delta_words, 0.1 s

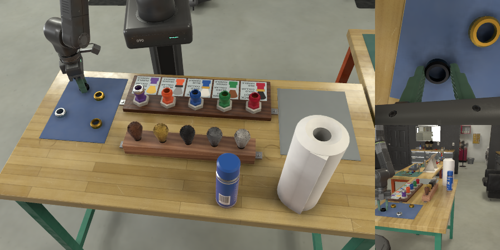R -422 776 845, 0 100 0, 24 0 -97, 35. Camera 1566, -5 77 64, 100 6 0

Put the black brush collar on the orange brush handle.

R right 2 up 5 near 1 ccw 1 close 8
